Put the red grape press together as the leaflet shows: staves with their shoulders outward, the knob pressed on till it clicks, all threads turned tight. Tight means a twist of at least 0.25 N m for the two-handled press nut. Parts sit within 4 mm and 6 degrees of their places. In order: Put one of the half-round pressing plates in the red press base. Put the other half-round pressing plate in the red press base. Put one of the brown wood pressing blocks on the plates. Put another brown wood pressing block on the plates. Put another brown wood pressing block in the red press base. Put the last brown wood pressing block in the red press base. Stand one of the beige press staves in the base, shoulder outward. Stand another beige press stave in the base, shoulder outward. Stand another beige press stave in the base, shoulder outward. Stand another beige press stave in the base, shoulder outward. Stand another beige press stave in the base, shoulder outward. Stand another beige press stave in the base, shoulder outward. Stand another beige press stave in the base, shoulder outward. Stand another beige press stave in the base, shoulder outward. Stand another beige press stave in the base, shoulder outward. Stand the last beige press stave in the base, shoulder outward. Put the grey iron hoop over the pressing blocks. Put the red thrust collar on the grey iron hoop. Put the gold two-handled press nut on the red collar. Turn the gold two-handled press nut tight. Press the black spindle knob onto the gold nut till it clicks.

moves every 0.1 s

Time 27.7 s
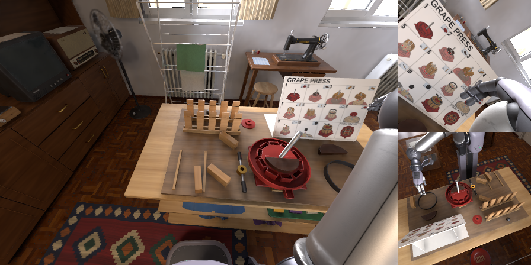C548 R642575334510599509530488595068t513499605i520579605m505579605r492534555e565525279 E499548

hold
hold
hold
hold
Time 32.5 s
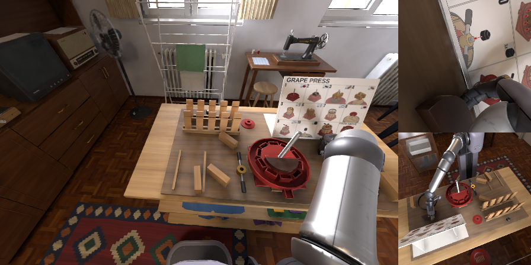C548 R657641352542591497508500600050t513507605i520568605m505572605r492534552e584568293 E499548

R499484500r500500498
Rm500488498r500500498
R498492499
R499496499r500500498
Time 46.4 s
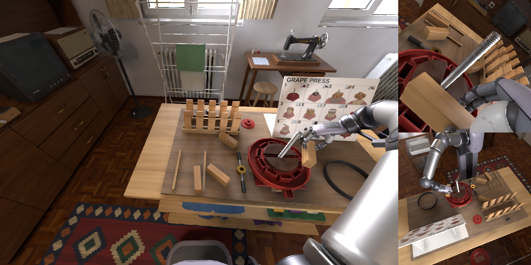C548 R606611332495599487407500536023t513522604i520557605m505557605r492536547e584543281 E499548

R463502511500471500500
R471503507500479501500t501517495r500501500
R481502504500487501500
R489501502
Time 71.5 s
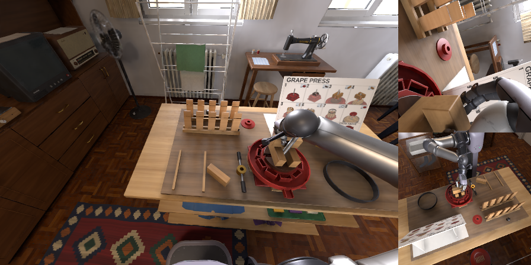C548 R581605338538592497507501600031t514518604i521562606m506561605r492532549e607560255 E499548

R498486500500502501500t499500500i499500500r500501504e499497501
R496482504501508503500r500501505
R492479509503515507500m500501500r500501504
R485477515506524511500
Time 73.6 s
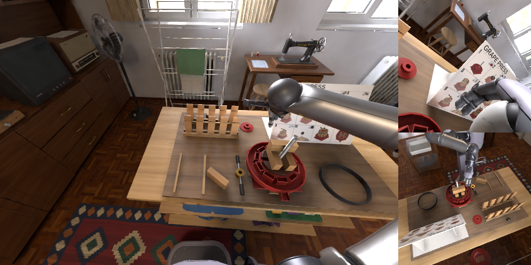C548 R570591347514599500557492582031t513518604i520561606m506561605r492534555e597546267 E499548

R499470500e500472500
R499471500e500472500
R499472499e500473500
R499473499e500473500
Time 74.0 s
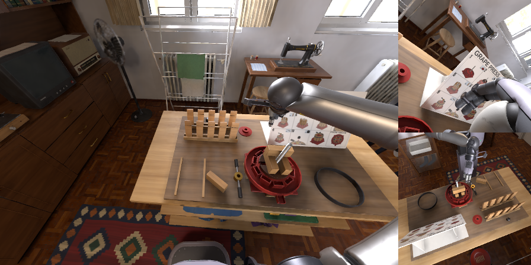C548 R570590347514599500557492582031t513518604i520561606m506561605r492534555e597546267 E499548

R499473499e500473500
R499476500e501474501
R499482500e501478501
hold
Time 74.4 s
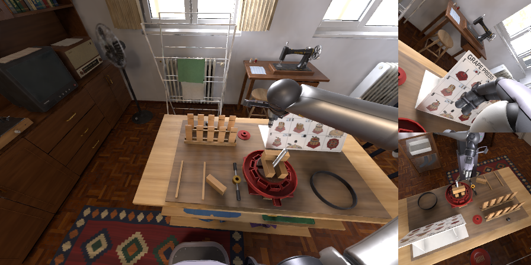C548 R570592347514599500556492582031t513518604i520561606m506561605r492534555e597546267 E499548

hold
hold
hold
hold
R498498499 B501502508
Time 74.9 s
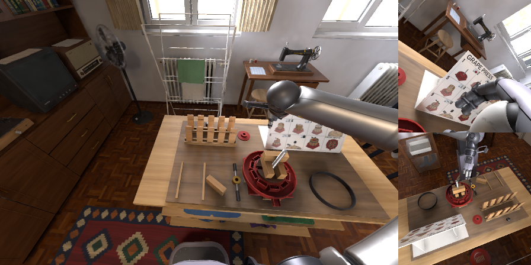C548 R570592347514599500557492582031t513518604i520561606m506561605r492534555e597546267 E499548

B502504522
B502508538
B503510553
B504513563
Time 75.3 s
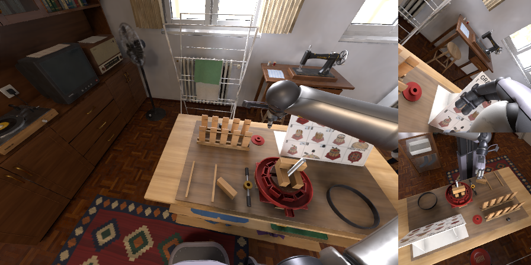C548 R569592347514599500556492582031t513518604i520561606m506561605r492534555e598545265 E499548

B504514569
B504514571
B504513568
B504512559
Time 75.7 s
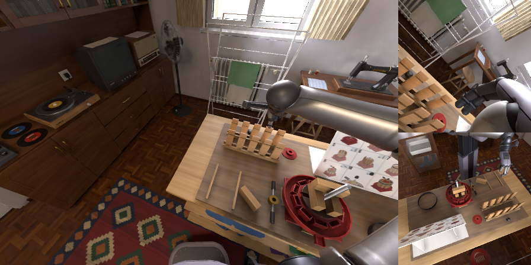C548 R570592347515599500557492582031t513518604i520561606m506561605r492534555e599545265 E499548

B503509546
B502506531
B501503515
hold
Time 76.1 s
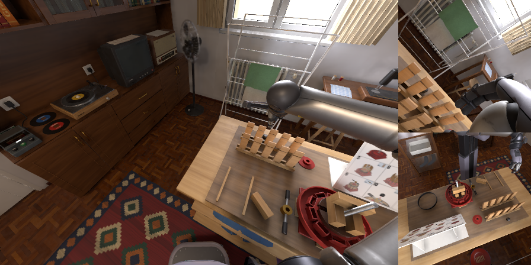C548 R570592347515599500557492582031t513518604i520561606m506561605r492534555e597545267 E499548

hold
hold
hold
R498499500
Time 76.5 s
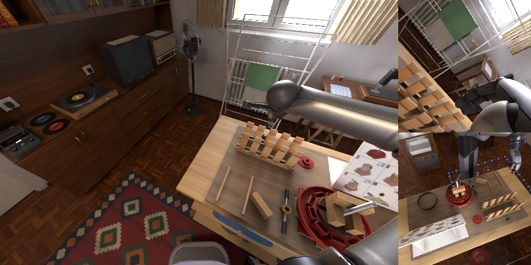C548 R570592347514599500557492582031t513518604i520561606m506561605r492534555e597545267 E499548

hold
hold
E499500
E484502
E456505
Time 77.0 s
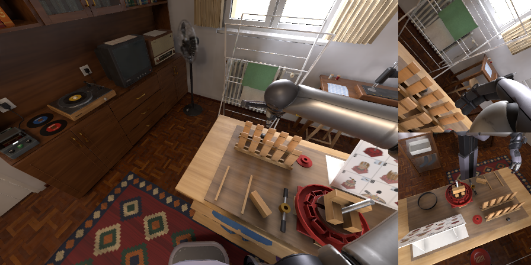C548 R566592349514599500554492584031t513518604i520561606m506561605r492534555e596545270 E498548

E421509
E391513
E375515
E376514
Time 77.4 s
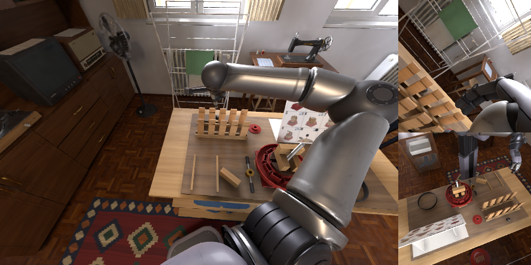C551 R520591364513599505520492598031t513518604i520561606m506561605r492534555e576545302 E476551

E395512
E429508
hold
hold
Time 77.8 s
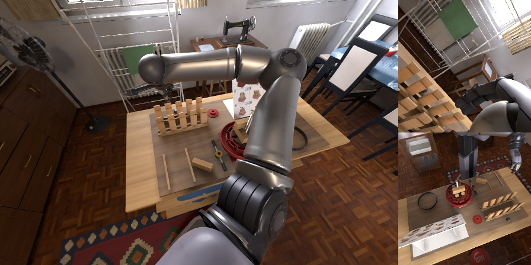C553 R471591362510599510483492598031t513518604i520561606m506561605r492534555e546544324 E455553

hold
hold
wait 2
R504505493500503498500t500499500i500502500m500501500
R509513486499506497500t500496500i500504500m500503500
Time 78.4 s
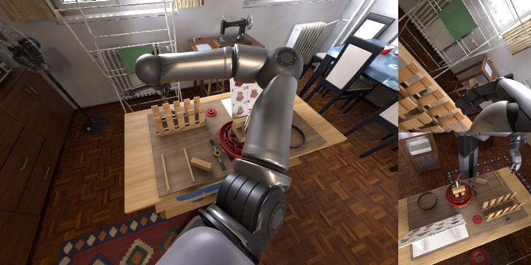C553 R470591362511599510483492598031t513518604i520561606m506562605r492534555e545544325 E454553

R516529477499510494500
R522543471498513493500
R526555466498516492500t500499500
R527562464498517491500
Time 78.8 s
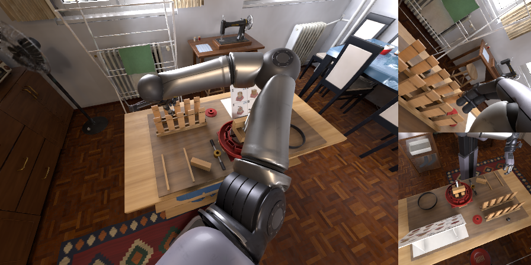C553 R476603354518598506495494600038t512514604i520565606m506564605r492534555e544545326 E454553

R528565463497517491500
R528566463497517491500
R529566464496517491500e477519513
R529566464496516492500
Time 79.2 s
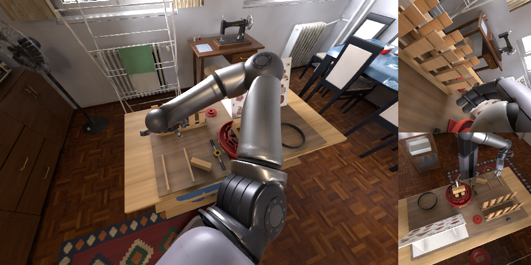C553 R486624342528596499513497599038t512514604i520565606m506564605r492534555e537548329 E454553

R529565464496516493500
R528563465496514494500
R526556468497512495500
R522547473498509497500
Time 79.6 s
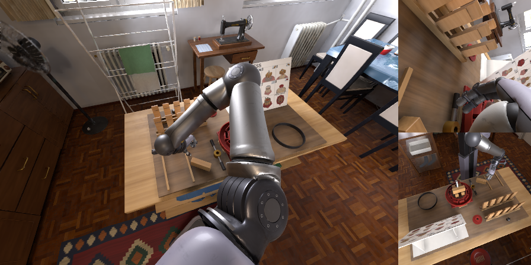C553 R495644331535593490529499596038t512514604i520565606m506564605r492534555e529557333 E454553

R516535480498506498500
R511525487499504499500
R506514492
hold
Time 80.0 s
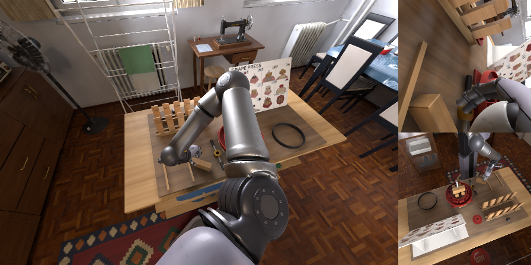C553 R499654326536593487535500594038t512514604i520565606m506564605r492534555e525562334 E454553

hold
hold
hold
R499508502
R499517504
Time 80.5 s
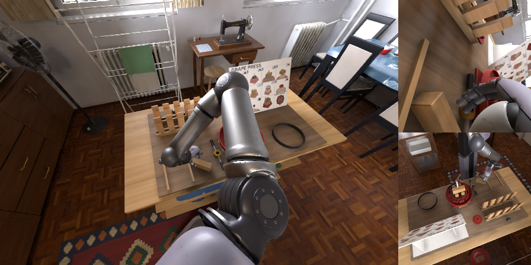C553 R499655326535593487535500594038t512514604i520565606m506564605r492534555e524563334 E454553

R499522504
R499521502500501501500
R500514500
hold
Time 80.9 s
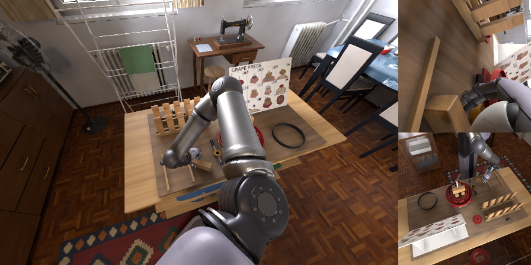C553 R499662327535593486535500594038t512514604i520565606m506564605r492534555e522566334 E454553

hold
hold
hold
Rt500505500i500494500m500495500
hold
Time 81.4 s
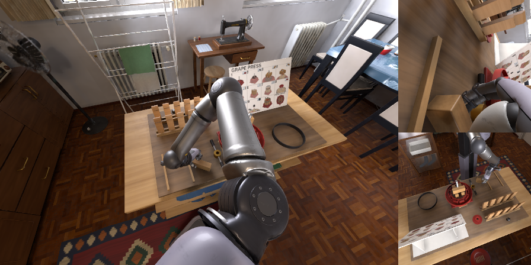C553 R499662327534593486535501593033t513516604i520562606m506562605r492534555e522567334 E454553

Rt500505500i500494500m500495500
Rt500504500i500493500m500495500
Rt500504500i500493500m500495500
Rt500499500i500498499m500495500
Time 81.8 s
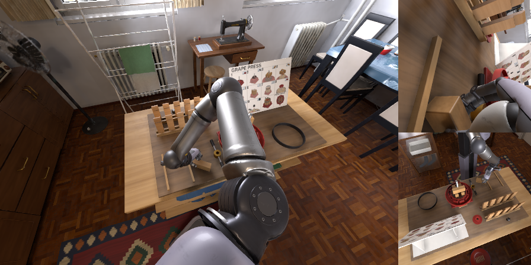C553 R499662327534593486536501593025t512519605i520556606m506557606r492534555e522567334 E454553

Rt500504499i500496499m500499499
Rt501512497i499494498m500497498r500500499
Rt502520495i499491498m499494497r500500497
Rt502520494i498490497m499492497
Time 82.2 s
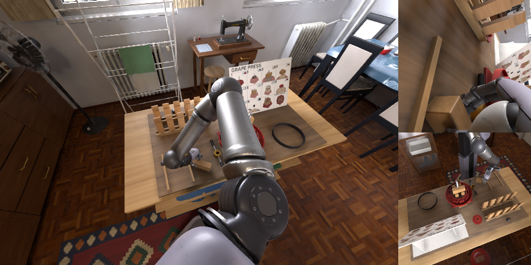C553 R499662327534593486536501593023t512520604i520556606m505556605r492534553e522567335 E454553

R499495499t502519495i498489497
R499487499r500500498
R504479501500503499500r500500498e519490500
R513472505499507499500r500500498e531487498
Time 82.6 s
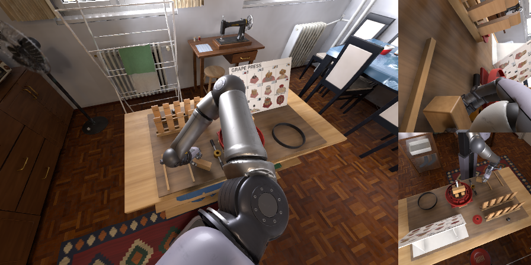C553 R500658327535593486537501593023t512520604i520555606m505556605r492534551e523565334 E454553

R528466511499516498500e549487495
R543461516498525498500r500500498
R554458518498532498500
R561458517498537499500
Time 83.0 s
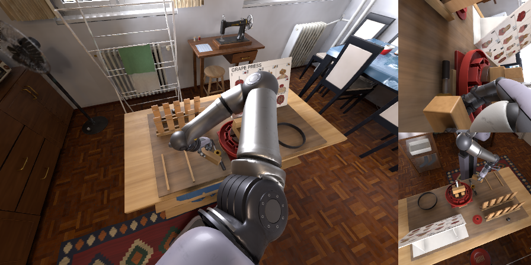C553 R513646332531592476560501580023t512520604i520555606m505556605r492534549e543561332 E454553

R557463512499536500500r500501499
R543474506499528500500
R525484502499519500500
R516490501499514499500
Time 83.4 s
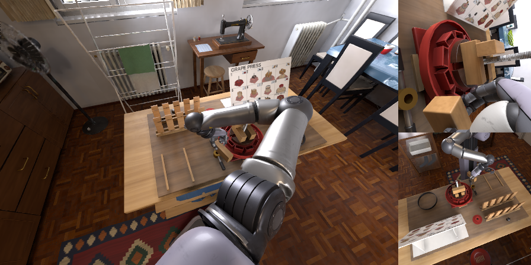C553 R526637335520592467581503558023t512520604i520555606m505556605r492535548e567573322 E454553

R515491502500512499500r500501499e498455495
R517490502500512499500e484423497
R521488503501514499500e477412494
R521487502501516500500e475424488
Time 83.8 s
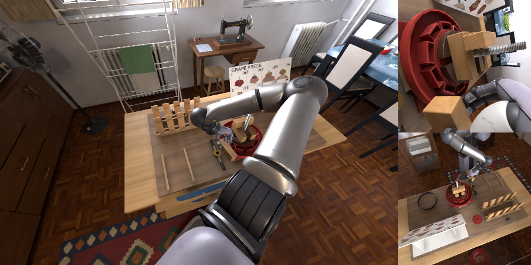C553 R531635335517592464588502547023t512520604i520555606m505556605r492536547e565557321 E454553

R528483504501523500500e467424481
R537477506501532501500e462426475
R544474508502540501500e465438474
R545474509502544501500e472456478
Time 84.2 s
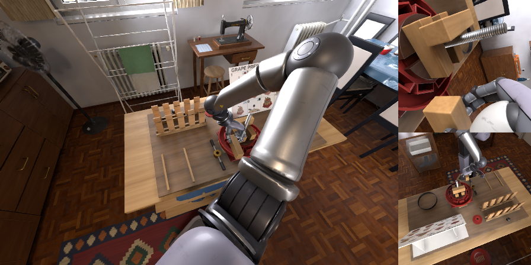C553 R543629337503592461599503514023t512520604i520555606m505556605r492536547e554534314 E454553

R545479508502545500500e477474487
R543484508501545500500e478486496
R540489508501545499500e479495505
R537492509501544499500e487504510
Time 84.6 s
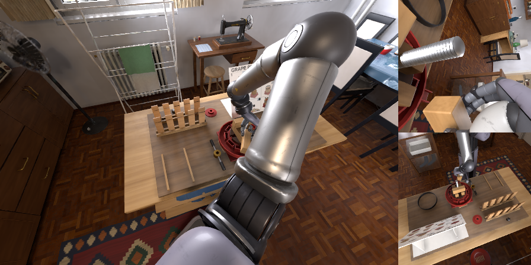C553 R556624340484592465593503464023t512520604i520555606m505556605r492536547e547527311 E454553

R535495510501544499500e501513512
R532498512500544499500e513520513
R528501515500544499500e519526514
R522503518499542499500e520530516
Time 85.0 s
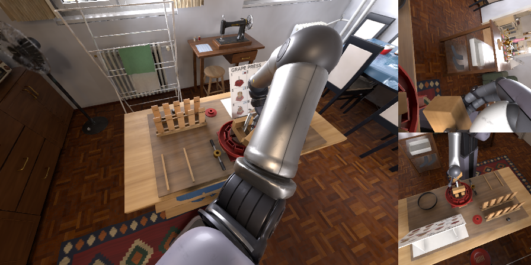C553 R565624345470593477565502424023t512520604i520555606m505556605r492536547e549532315 E454553

R513505521499537499500e521532515
R506506522499531499500e519532513
R501506519499523499500t501519495
R499505515499516499500
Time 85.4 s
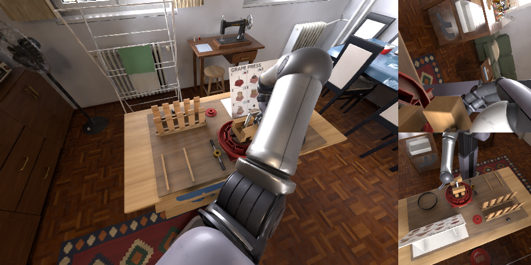C553 R568626351466593486539501408023t512520604i520555606m505556605r492536547e555542319 E454553

R498503509499510499500
R498501504500505500500
hold
hold
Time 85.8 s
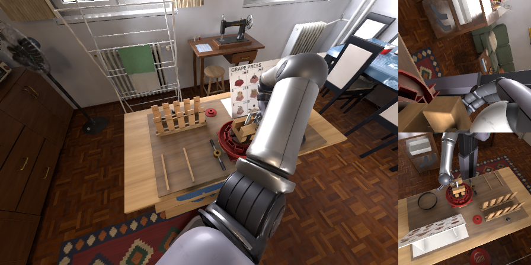C553 R567626354465593489531500405023t512520604i520555606m505556605r492536547e556545320 E454553

hold
Rr500498501
hold
hold
Rr500498501
hold
Rr500498501
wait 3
R497504504499501499500
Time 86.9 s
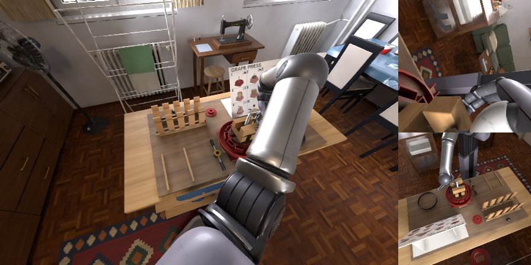C553 R567626354465593489531500405023t512520604i520555606m505556605r492532549e556545320 E454553

R496509508499503499500
R496513509499503499500
R497513506
R498509502
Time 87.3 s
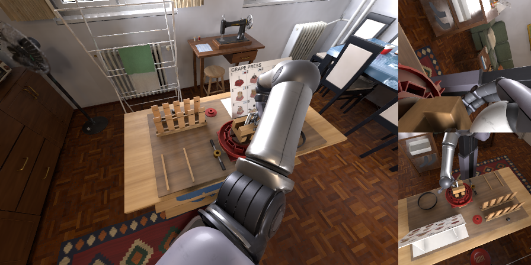C553 R566630356465593489528499404023t512520604i520555606m505556605r492532549e556549322 E454553

hold
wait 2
Rt501514497i499492498m500494498
R499498499t500505499i500497499m500498499
Rt500499500i500501500m500501500
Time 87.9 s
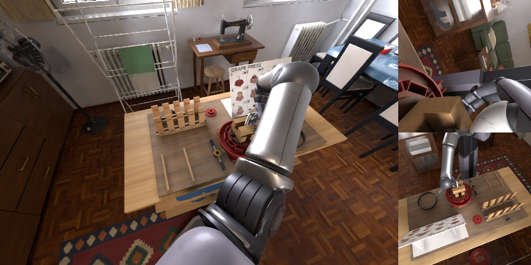C553 R566631356465593489528499404024t511519605i520556606m505557605r492532549e556550323 E454553

Rt500498500i500502500m500502500
R499497499t500497500i500503500m500503500
R500495499i500503500m500503500
R500490499t500498500m500502500
R500485500500499500500t501500500i500503500r500501503
